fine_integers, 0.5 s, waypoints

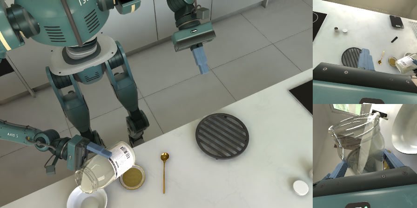R 563 -80 103, 75 65 -12, 20 -39 -90, 93. L 511 279 292, 81 -8 -58, -10 -99 -1, 0. Camera 991 -32 920, -56 18 -81, 42 90 -8
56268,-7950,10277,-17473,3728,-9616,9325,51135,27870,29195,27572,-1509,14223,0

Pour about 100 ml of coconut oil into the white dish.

56169,-7925,10102,-16965,4182,-9171,8330,51058,27908,29235,27568,-1466,14189,36
